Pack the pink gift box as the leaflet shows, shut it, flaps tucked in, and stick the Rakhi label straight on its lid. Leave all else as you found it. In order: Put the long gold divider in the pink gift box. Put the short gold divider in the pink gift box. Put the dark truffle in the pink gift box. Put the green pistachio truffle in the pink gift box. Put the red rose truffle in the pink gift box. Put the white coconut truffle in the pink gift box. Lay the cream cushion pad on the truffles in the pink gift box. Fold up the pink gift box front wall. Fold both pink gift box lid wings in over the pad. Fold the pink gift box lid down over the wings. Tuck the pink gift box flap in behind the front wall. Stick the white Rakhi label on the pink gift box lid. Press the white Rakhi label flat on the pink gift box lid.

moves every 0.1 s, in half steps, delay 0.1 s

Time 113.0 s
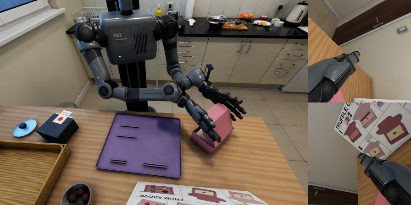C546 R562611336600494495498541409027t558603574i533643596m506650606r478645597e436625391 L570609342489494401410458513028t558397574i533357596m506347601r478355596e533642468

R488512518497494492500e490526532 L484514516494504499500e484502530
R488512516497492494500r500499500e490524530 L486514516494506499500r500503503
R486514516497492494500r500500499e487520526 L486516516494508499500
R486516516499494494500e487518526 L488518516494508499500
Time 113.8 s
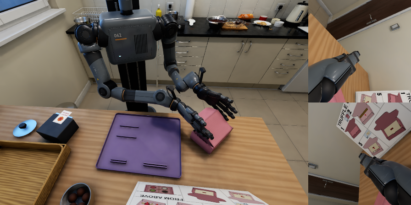C546 R556617342599487504508536407027t558603574i533643596m506649606r478645596e431633402 L565616349480488403409464523028t558397574i533357596m506347601r478356597e528641481

R498512502m500504495r500498503e499506510 L494512503r500502502
R500506500e501502504
Rr500498502 L498502498
Rr500499500
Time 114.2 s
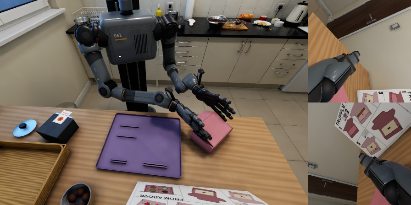C546 R555619343599487504508536407026t558603574i533643596m506649606r478645597e430635404 L564618349480487403409464523028t558397574i533357596m506347601r478356597e526641483

R500500500r500499500 L500502500
R491496491m500499500r500498502 L509498507
R481494482m500503496r500497503 L520494513
R477494477m500504495r500499501 L525492519e514494516
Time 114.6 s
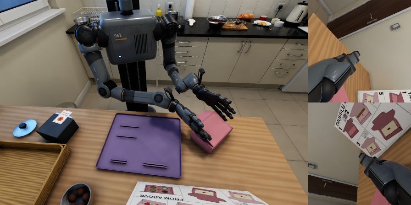C546 R554619342599487504508536407026t558603574i533643596m506648608r478643597e429635403 L566618351480487403410464523028t558397574i533357596m506347601r478357599e527641483

R479494479r500501499 L525492519r500499499e504496512
R488496488 L516496510r500498498
R495496497
Rm500499500
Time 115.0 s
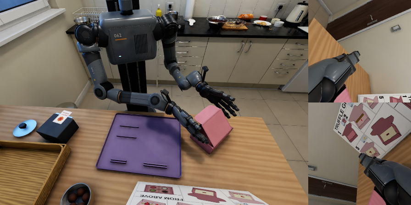C546 R550618338599487504508536407027t558603574i533643596m506650606r478644597e425634400 L570617353480487403410464524028t558397574i533357596m506347601r478356598e529640486

Rm500503496
R498500500500498500500 L502500500
R485494508499496504500 L513496490507498495500
R472486518494494513500 L525494478517498490500
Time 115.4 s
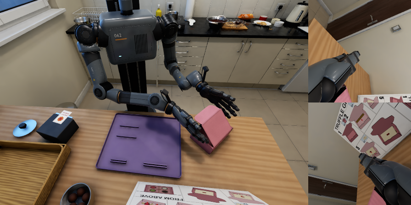C546 R550618339599487505509536407026t558603574i533643596m506649606r478644597e425634399 L570617353480488403410464523028t557397574i533357596m506347601r478355597e529640486

R464478533489488526500e428466435 L535494461530502484500
R464472547485480536500e423442414 L539494446540508480500
R473474554484476543500e436418404 L532494443543516478500
R481478553482474545500e457400405 L521496447543524476500
